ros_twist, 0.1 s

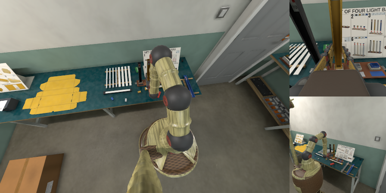R 681 43 884, 97 0 -25, 0 -100 0, 29. Base. Head -9 64. Camera 40 183 1726, 43 -7 -90, -15 -99 0

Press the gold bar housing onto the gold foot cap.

twist: {linear: {x: -0.010, y: 0.006, z: -0.010}, angular: {x: 0.00, y: 0.00, z: 0.00}}
gripper: {position: 0.019}
cmd_vel: {linear: {x: 0.000, y: 0.000}, angular: {z: 0.00}}
head: {pan: 0.00, tilt: 0.00}
